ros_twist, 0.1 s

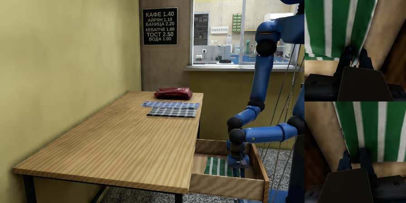R 392 44 685, -8 4 -100, 90 -44 -9, 23. L 476 218 686, -8 4 -100, -90 43 9, 22. Base. Camera 1089 1189 1359, -19 -95 -25, -98 20 -2

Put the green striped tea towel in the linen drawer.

right_twist: {linear: {x: -0.026, y: 0.018, z: -0.004}, angular: {x: 0.00, y: 0.08, z: 0.09}}
right_gripper: {position: 0.020}
left_twist: {linear: {x: -0.033, y: 0.015, z: 0.006}, angular: {x: 0.07, y: 0.07, z: 0.00}}
left_gripper: {position: 0.022}
cmd_vel: {linear: {x: 0.000, y: 0.000}, angular: {z: 0.00}}
